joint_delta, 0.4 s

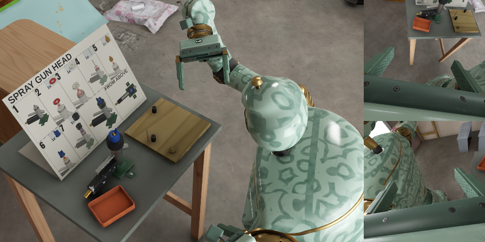R joints 78 40 -5 115 -84 121 -43, 377 -180 320, -30 87 -39, 94 21 -26, 110. L joints 77 80 31 142 -88 127 -4, 275 272 317, 61 -45 -65, -59 -80 -1, 110. Torso joints 156. Base. Camera 213 651 1125, 17 -64 -75, -96 -27 1

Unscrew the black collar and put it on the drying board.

R559466410454488503647500 L500500500500499501500500 B500500500
